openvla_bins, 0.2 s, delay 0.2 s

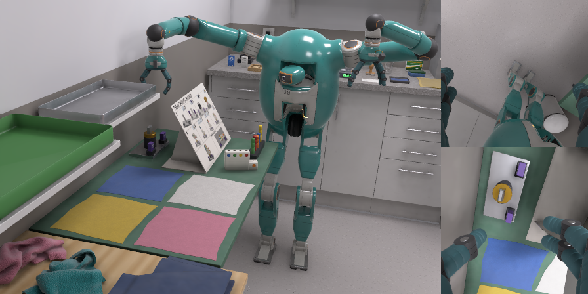R -271 -241 1973, -4 93 36, 100 2 5, 62, tips 0 -40 145, 12 39 147, -12 38 146. L 594 -262 1902, -3 93 36, -96 7 -27, 126, tips 0 75 145, 12 -74 147, -12 -74 147. Base. Camera 776, 3 -93 -36

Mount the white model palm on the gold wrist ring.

151 123 113 129 104 119 126 128 128 128 128 128 128 128 128 128 128 128 128 128 128 128 255 128 128 128 128 128 128 128 128 128 128 128 128
